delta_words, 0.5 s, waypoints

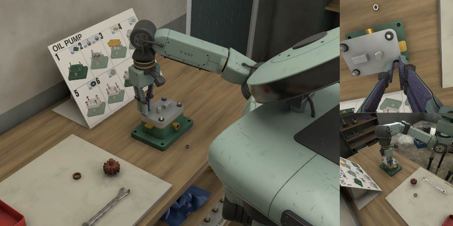R -70 736 1087, 0 100 0, -76 0 -65, 11. Base. Camera 848, 1 57 82, 100 -1 0

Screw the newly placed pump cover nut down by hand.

R right 0 cw 58 close 11 B500500500
